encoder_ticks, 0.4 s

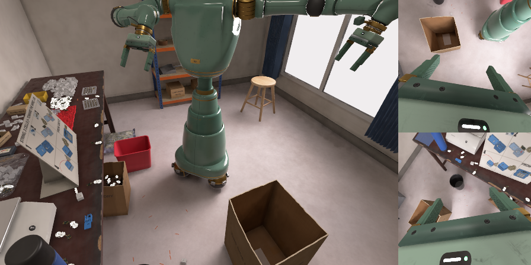R joints 84 19 -80 90 77 -102 -77, 591 -56 1166, 62 -1 -79, -2 -100 0, 110. L joints 72 97 -67 49 -115 128 -157, 231 715 1175, 14 -34 -93, -92 -39 1, 110. Torso joints 456. Base. Camera 1253 536 1450, -73 -34 -59, -42 91 0
3004,2260,1141,3077,2929,888,1168,110,2862,3154,1285,2608,738,3506,259,110,456,0,0,2048

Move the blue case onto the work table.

3004,2259,1142,3072,2928,890,1163,110,2861,3150,1288,2604,733,3508,258,110,456,2,1,2042
